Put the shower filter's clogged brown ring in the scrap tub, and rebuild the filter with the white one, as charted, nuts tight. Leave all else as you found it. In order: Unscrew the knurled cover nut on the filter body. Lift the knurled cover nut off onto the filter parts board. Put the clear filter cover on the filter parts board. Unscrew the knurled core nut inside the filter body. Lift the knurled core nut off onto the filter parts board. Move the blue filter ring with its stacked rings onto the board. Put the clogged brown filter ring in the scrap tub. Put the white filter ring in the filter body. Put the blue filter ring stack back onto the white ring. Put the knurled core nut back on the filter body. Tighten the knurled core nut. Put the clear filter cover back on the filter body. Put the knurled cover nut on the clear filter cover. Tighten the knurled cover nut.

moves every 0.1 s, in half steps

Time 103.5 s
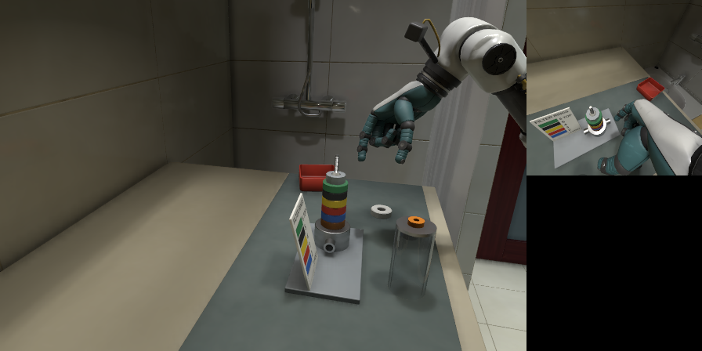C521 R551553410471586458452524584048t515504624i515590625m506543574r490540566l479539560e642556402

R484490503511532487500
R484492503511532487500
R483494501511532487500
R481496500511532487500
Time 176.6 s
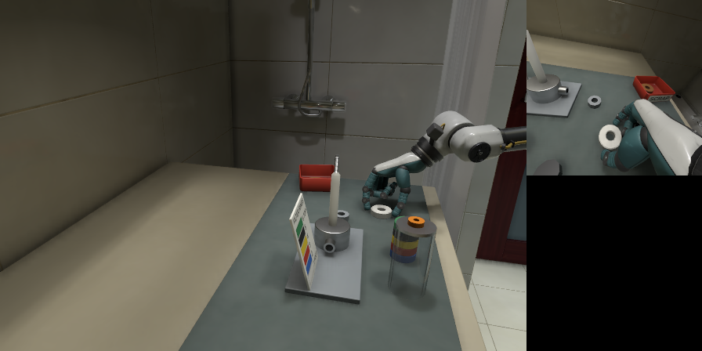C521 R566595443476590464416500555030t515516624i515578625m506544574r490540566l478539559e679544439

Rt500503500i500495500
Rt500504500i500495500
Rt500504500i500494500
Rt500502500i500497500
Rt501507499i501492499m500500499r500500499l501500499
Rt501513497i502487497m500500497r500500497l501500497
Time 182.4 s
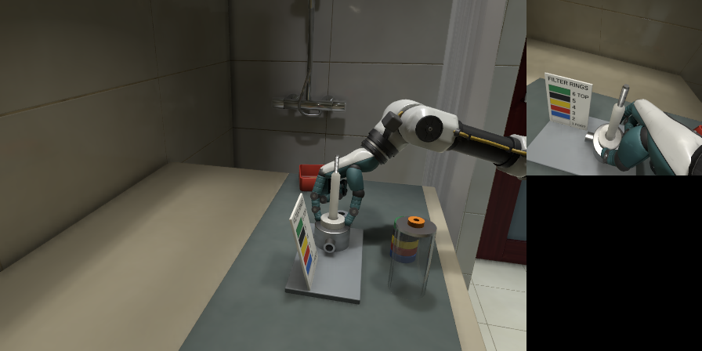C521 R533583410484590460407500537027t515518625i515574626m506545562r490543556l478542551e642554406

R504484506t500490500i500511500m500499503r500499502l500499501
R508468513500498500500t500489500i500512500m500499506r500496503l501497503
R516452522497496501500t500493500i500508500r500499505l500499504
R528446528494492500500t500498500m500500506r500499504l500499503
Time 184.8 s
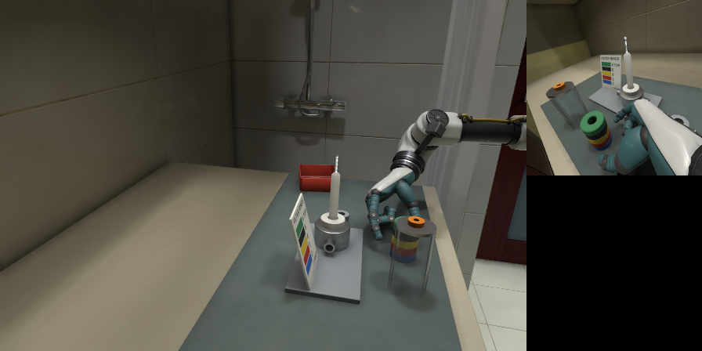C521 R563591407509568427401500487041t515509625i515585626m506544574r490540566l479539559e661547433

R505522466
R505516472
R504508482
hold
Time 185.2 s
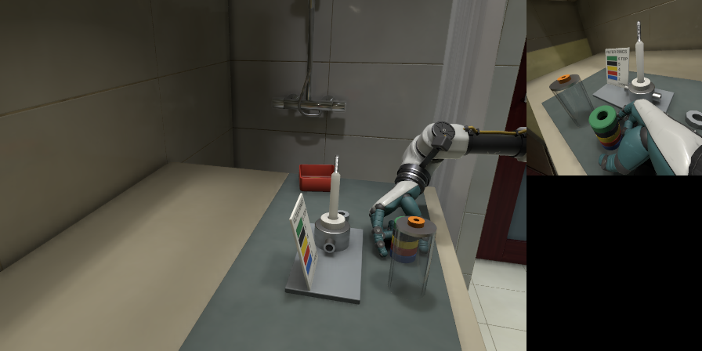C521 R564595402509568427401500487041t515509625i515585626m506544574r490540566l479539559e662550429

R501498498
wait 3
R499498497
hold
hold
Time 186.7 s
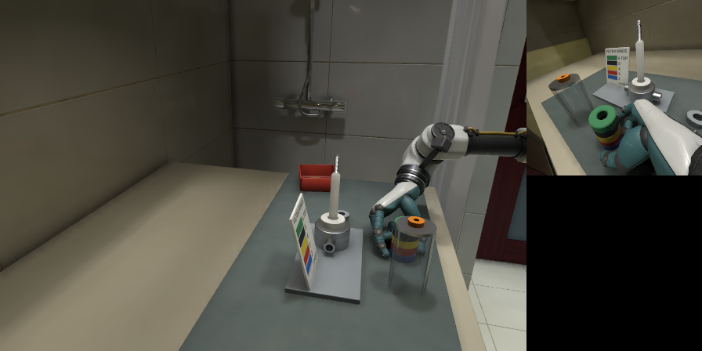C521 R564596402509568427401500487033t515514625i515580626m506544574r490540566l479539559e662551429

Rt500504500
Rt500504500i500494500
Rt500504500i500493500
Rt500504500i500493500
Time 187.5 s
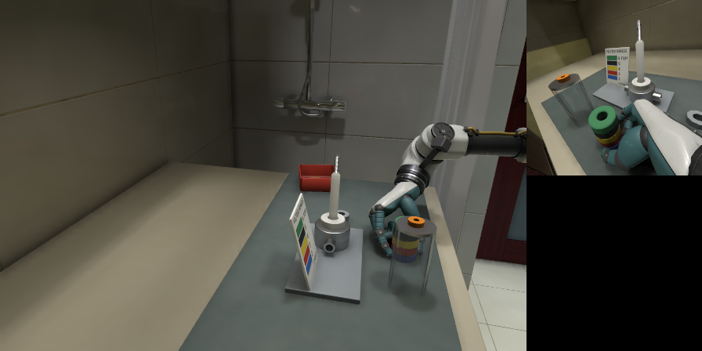C521 R564596402509568427401500487024t515519625i515572626m507544573r490540564l479539558e662551429

Rm500500497r500500497
R501488498t501522495i502479494m500500497r500500497l501501497
R501472498m500500497r500500497
R498446499502502501500m500500497r500500497l500500498
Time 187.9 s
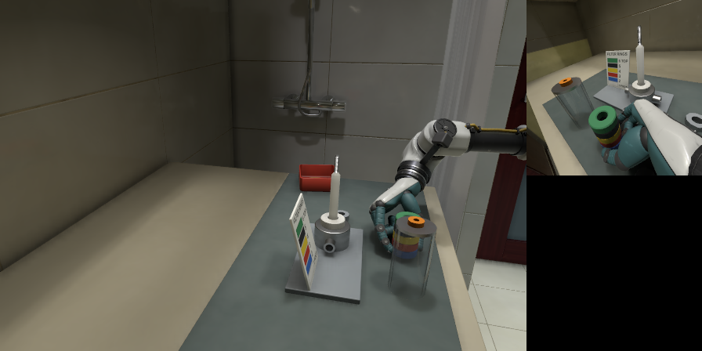C521 R564592402509568427401500488024t515519624i514572625m507544569r490540561l479540555e662550430

R496420501m500500497r500500497l500500498
R491402501500504500500
R485394501i504479495m500500497r500501497l500501498
R475394504500504500500
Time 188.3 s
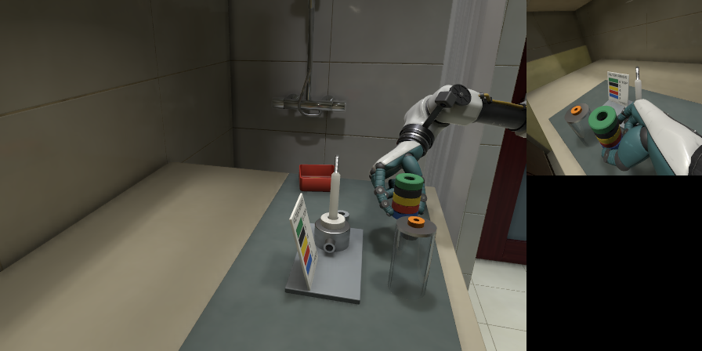C521 R561572403507569428401500490024t515519624i515572625m507544566r490541558l479540553e663544437

R464394507500504500500m500500497
R453400509500504500500m500501498r499501499l500501499
R442406514500504500500
R433416518500504500500
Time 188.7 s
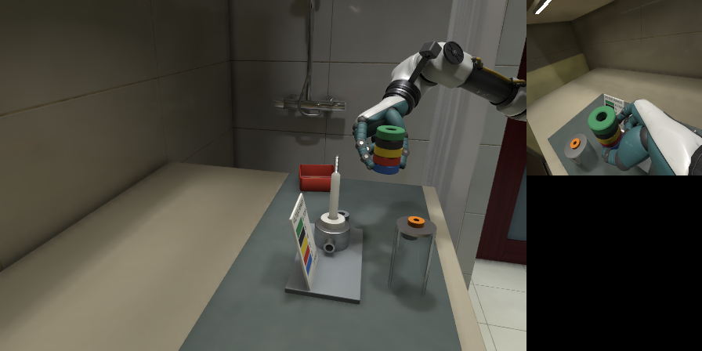C521 R551552406505569428400500493024t514519624i516572626m507545563r490542557l478541551e653539440

R424422519499504502500t503521495r500501499l500501499
R422444518499504502500
R429472518500506500500
R447500512
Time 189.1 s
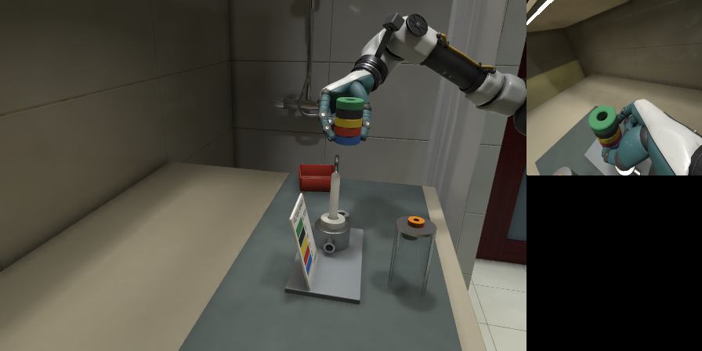C521 R534543410503568427400500496024t515520624i516572626m507545563r490542556l478542551e635536433

R475522504
R496524501500502500500
R503510499
hold
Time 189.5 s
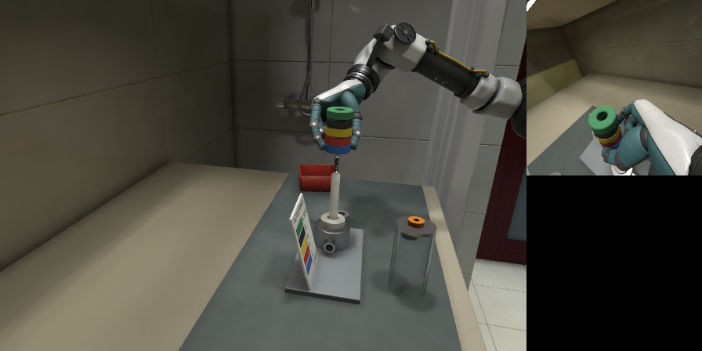C521 R532547411502568427400500497024t515520624i516572626m507545563r490542556l478542551e632536430

hold
hold
hold
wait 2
R505494497
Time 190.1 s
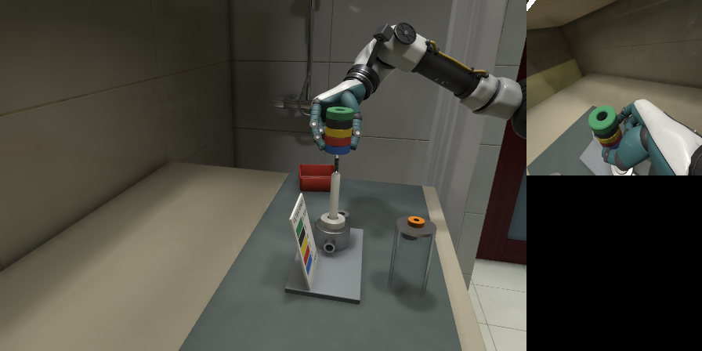C521 R532547411502568427400500497024t515520624i516572626m507545563r490542556l478542551e632536430

hold
R503496499
hold
R503498497
R501508496t504521495m500500499r500501500
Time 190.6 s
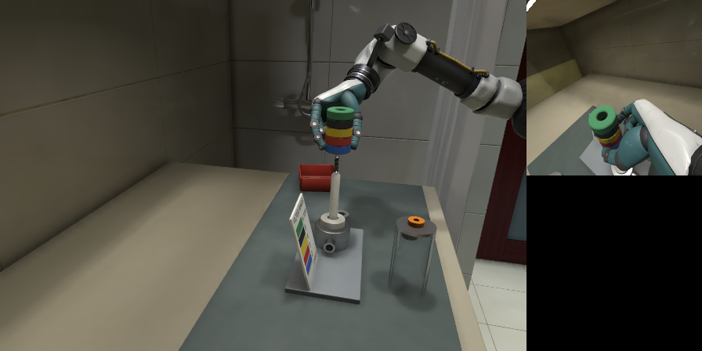C521 R533547411502568427400500497024t515520624i516572626m507545563r490542556l478542551e632536430

R501518496
R501528496
R501532498
R503530499
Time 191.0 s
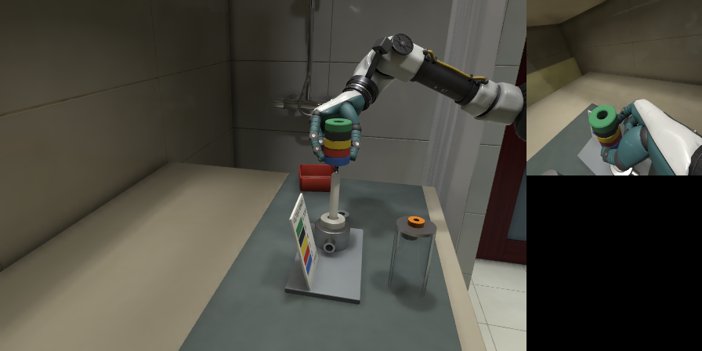C521 R532553410502568427400500497024t517520624i516572626m507545562r490543556l478542551e633538428

R503524499
R503516497
R503510497
R503506497
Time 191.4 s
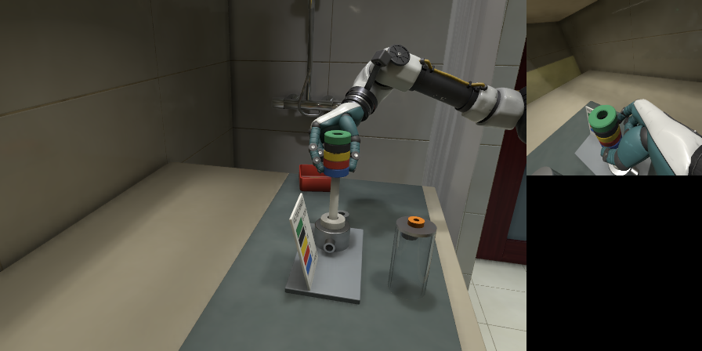C521 R532558410502568427400500497024t517520624i516572626m507545562r490543556l478542551e633539428

R503506499
R501506498
R501506498
hold
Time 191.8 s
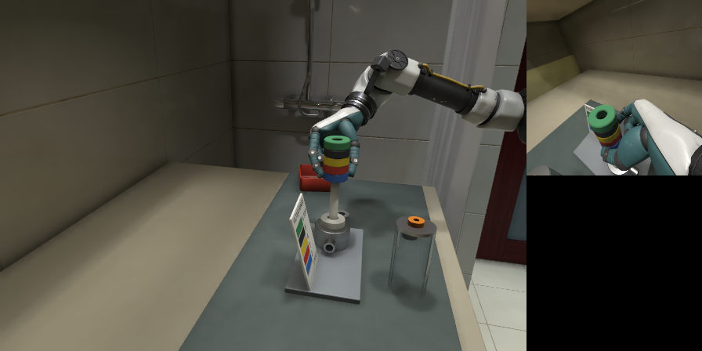C521 R532560410502568427400500497024t517520624i516572626m507545562r490543556l478542551e633539427

Rt501521495
R503496497
hold
R503498497
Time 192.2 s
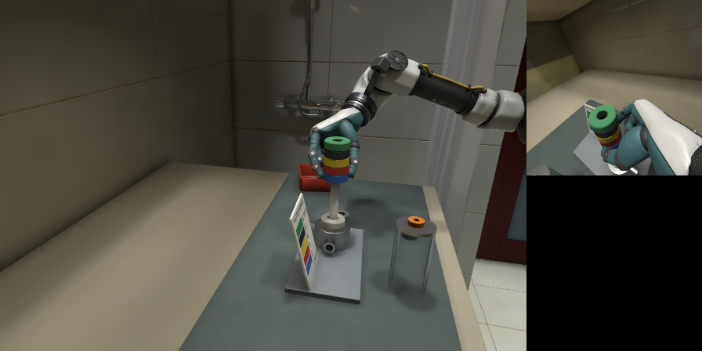C521 R532561410502568427400500497024t516520624i516572626m507545562r490543556l478542551e633539427

R503510499
R503522499
R503534497
R503538497
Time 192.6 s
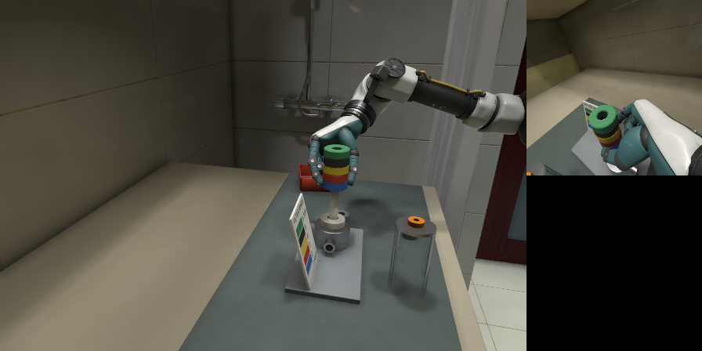C521 R532565410502568427400500497024t516520624i516572626m507545562r490543556l478542551e633540426

R503540499
R501538498
R501538498
R503536499
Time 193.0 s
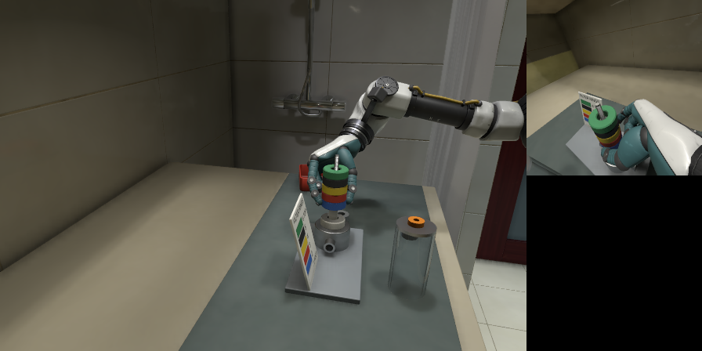C521 R532575410502568427400500497024t516520624i516572626m507545562r490543556l478542551e633541423

R503530497
R503522497
hold
hold
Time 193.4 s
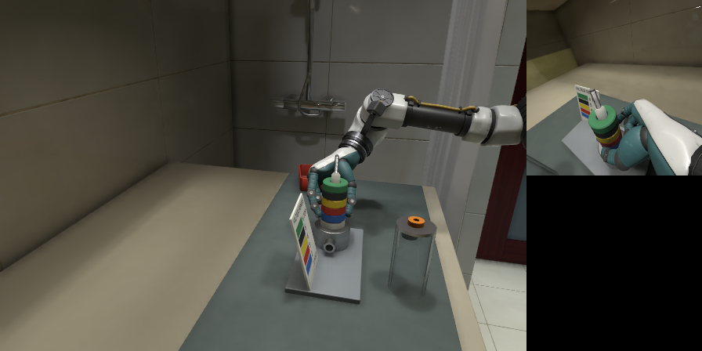C521 R532580410502568427400500497024t516520624i516572626m507545562r490543556l478542551e632542422

R503498499502500501500
hold
Rt501516497i501484496
Rt500505499i500494499
Rt500499500i500501500
Rt500497500i501503500
R502498501t500495500i501505500
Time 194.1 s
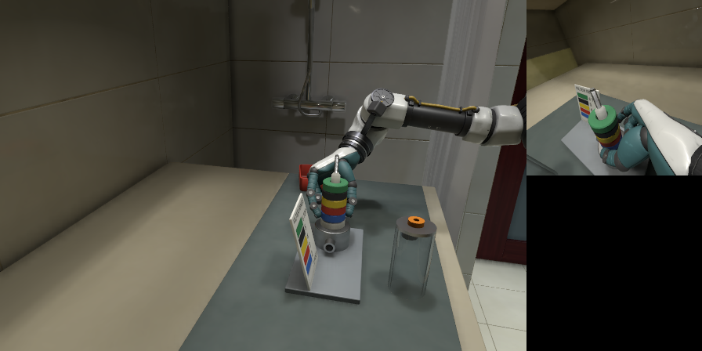C521 R532580410502569427400500497028t517517624i516575626m507545562r490543556l478542551e632542422

R502490513t499490500i500511500m500499505r500498503l500498504
R501480530t499493500i499509500m500499506r500498506l500499503
R501472547t499496500i499505500r500499504l501498506
R500468557m500500506r500499503
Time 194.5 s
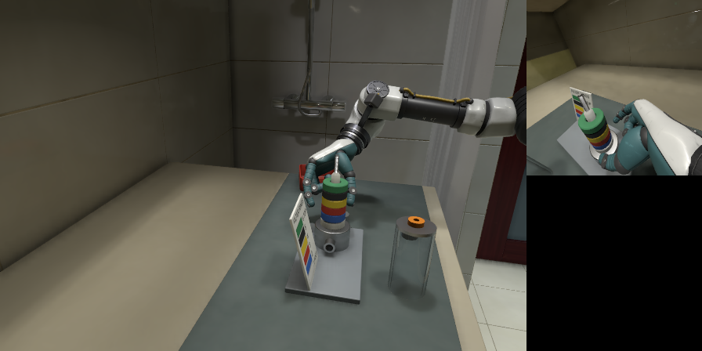C521 R532577418502569427400500497039t516510624i516584626m507544568r490541561l478540555e631539425

R503472554508496503500m500500506r500500502l500500503
R506478544516492503500l500500502
R513490532523488506500r500500502l500500502
R518500527529484508500r500500502
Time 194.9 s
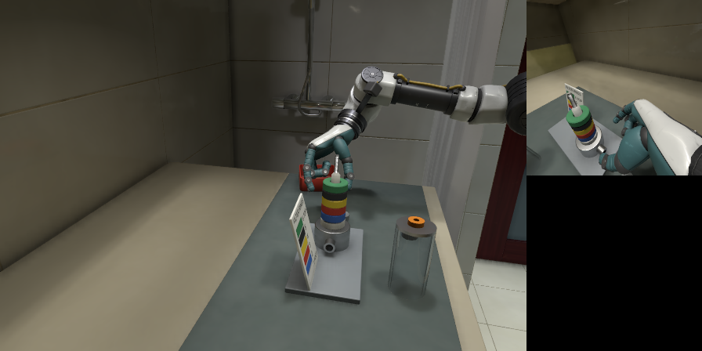C521 R534575428504577437400497491039t515510624i516584626m507544573r490541563l478540558e629534429

R524510523532482506500r500500502
R525514521532482506500m500500501r500500502
R525516519531482508500l501499501
R524518516533482509500
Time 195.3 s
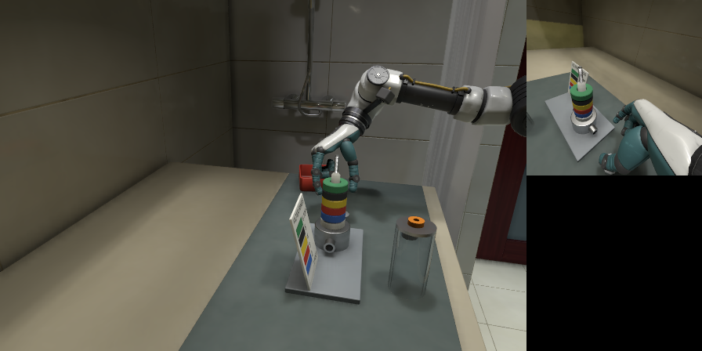C521 R538579434507590457403496477039t515510624i516584626m507544574r490541565l479539559e632535430

R525522515534482507500r500499501
R521522511532482506500
R517526506530482506500
R512526502527484507500
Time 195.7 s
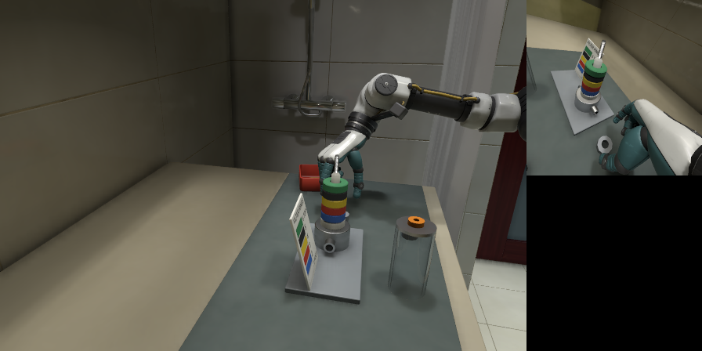C521 R542585437506598479407498464039t515510624i516584626m507544574r490540566l479539560e635539430

R507522498521488505500
R505514497516492503500
R503506497
R503500499504498501500
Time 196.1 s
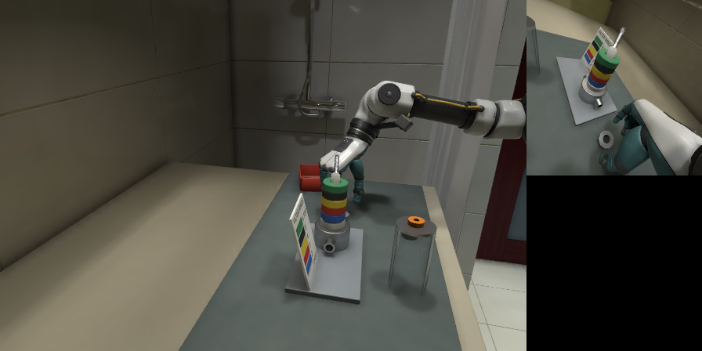C521 R543589437505599489409500459039t515510624i516584626m507544574r490540566l479539560e636541427

hold
hold
R501508496t500505500i500496500
R501520498
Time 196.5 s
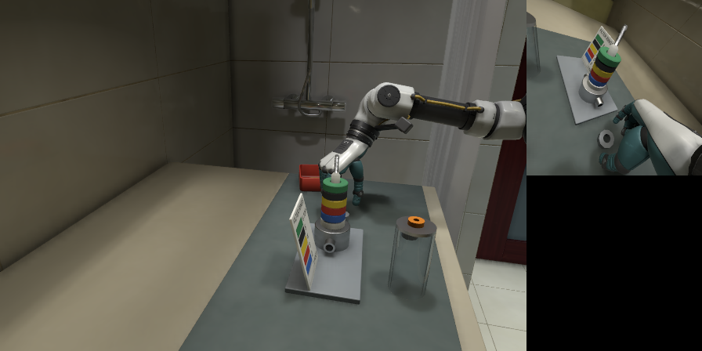C521 R543590437505599489409500458036t515512624i516582626m507544574r490540566l479539560e636541427

R503526499i500496500
R503524499t500501500
R503514499t500507499i500492499m500500498r500501499l500500499
R503502499t500502500i500496500m499500500r500501500
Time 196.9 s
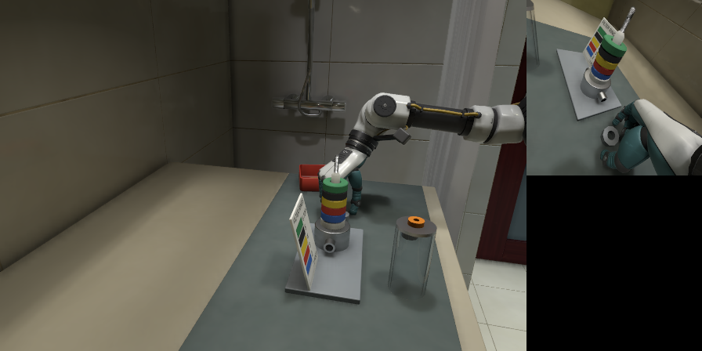C521 R542595438505599489409500458028t515517624i516576625m507544574r490540566l479539559e635542425

Rt500511499i500489498m500500498r500501498l500501498
R503496497t500498500i500503500m500500501r500500501l500500501
Rt500503500i500496500l500500501
Rt500502501
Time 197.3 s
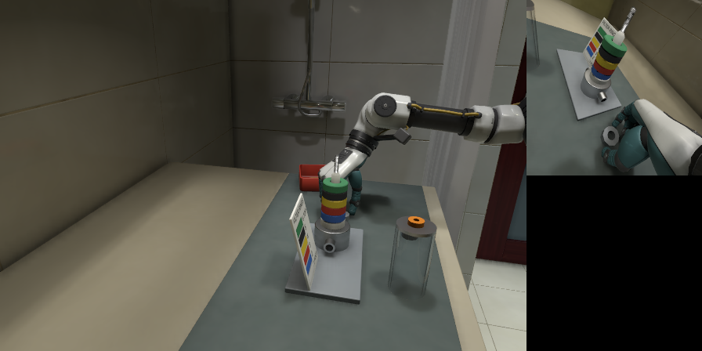C521 R543595438505599490409500459024t515520624i515573625m506544574r490540566l479539560e635542425

hold
Rt500504500i500496500
Rt499506500i499496500
Ri499496500
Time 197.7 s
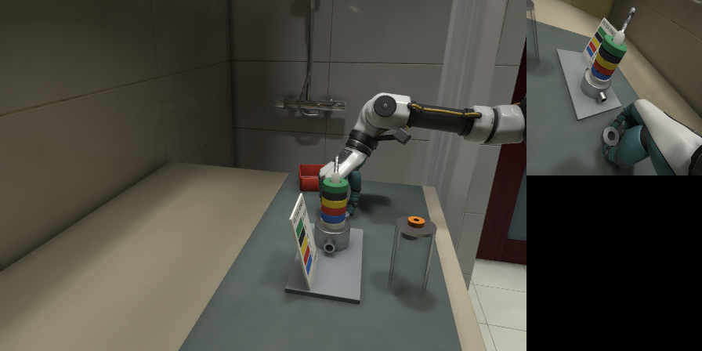C521 R543595438505599490409500458017t515524625i515569626m507544574r490540566l479539560e635542425

Rt500503499i500498499
Rt501506498i501493498m500500498r500500498l500500499
Rt502510497i502489497m500500497r500500497l501500497
Rt501511497
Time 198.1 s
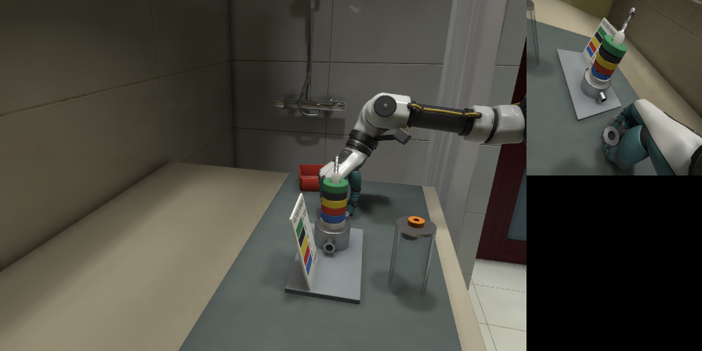C521 R543595438505599490409500458016t515525624i515568625m507544572r490540564l479539558e635542425

R503494499i501489498m500500497r500500497
R503480499m500500497r500500497l501500497
R501460496500498500500m500500497
R499434496500492500500m500500497r500500497
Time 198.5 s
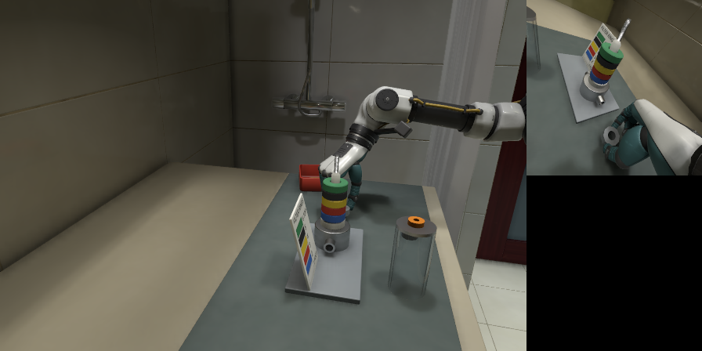C521 R543590437505599489410500457016t515525624i515568625m507544569r490540561l480539555e636541426

R500412494500486500500m500500497r500500497l500500498
R498398487500482500500
R496396480498480499500m500500497r500501497l500501498
R491392472498480499500
